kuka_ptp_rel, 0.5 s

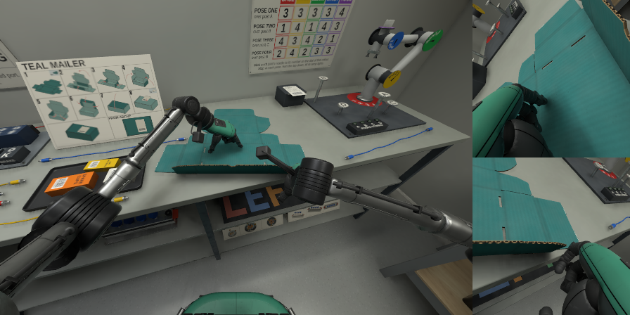R joints 55 52 -63 137 26 -106 107, 426 -151 11, 10 14 -99, 80 -60 -1, 30, tips 15 16 107, 16 78 108, 6 44 74, -10 40 66, -22 39 60. L joints 60 18 -39 78 62 -76 -45, 606 40 12, 16 3 -99, -24 97 -1, 73, tips 15 13 123, 15 -108 123, 6 -44 74, -10 -40 66, -21 -39 60. Torso joints 205. Base. Head 0 36. Camera 159 0 415, 70 0 -71, 0 -100 0

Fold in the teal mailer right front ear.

R: PTP_REL {A1 3.09, A2 -0.36, A3 0.99, A4 -9.56, A5 2.97, A6 16.33, A7 -16.36}
R: GRIP(30.6)
R: SET_index({index_x -0.1, index_y -0.1, index_z -1.1})
L: PTP_REL {A1 -0.06, A2 0.06, A3 0.03, A4 0.10, A5 0.03, A6 0.00, A7 0.00}
L: GRIP(58.9)
L: SET_thumb({thumb_x -1.3, thumb_y 0.5, thumb_z -0.2})
L: SET_index({index_x 0.9, index_y 0.9, index_z 0.2})
